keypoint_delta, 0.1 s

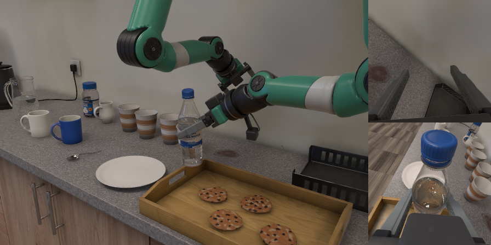R 13 278 771, -67 56 50, 52 -13 85, 58. L 211 238 1019, 57 64 51, 75 -66 -2, 80. Base. Camera 472, 0 32 95, 100 0 0

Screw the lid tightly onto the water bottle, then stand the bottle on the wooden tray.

R487521458493493476480510475 L500500500 B500500500
